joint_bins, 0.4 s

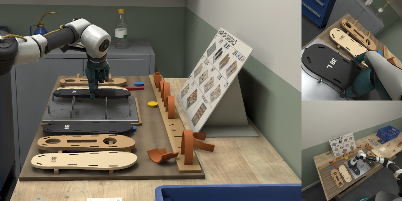R joints 3 56 102 81 -71 -43, 420 -397 62, 0 0 -100, 64 77 0, 77, tips 15 3 126, 23 95 127, 6 96 125, -10 42 56, -22 42 51. Torso joints 444. Base. Camera -588 -1697 525, 67 68 -29, 72 -70 3

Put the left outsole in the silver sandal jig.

128 119 121 122 127 121 168 127 101 131 129 140 127 128 144 130 128 128 128 128 128 128 128 128 128 128
